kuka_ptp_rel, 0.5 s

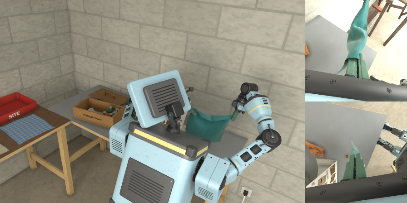R joints 131 32 -73 75 112 -114 -59, 514 -188 379, -10 20 -97, -92 -38 1, 2. L joints 113 34 -53 118 94 -78 -160, 429 23 378, 27 -68 -68, -92 -39 2, 2. Torso joints 440. Base. Camera -804 -409 1137, 75 45 -48, 54 -84 6

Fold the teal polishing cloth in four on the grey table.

R: PTP_REL {A1 5.08, A2 1.18, A3 0.63, A4 2.71, A5 1.62, A6 -0.40, A7 2.31}
R: GRIP(2.8)
L: PTP_REL {A1 2.76, A2 -2.00, A3 4.19, A4 1.62, A5 -0.93, A6 -3.87, A7 2.55}
L: GRIP(2.9)
SET_torso({t1 -40.9})
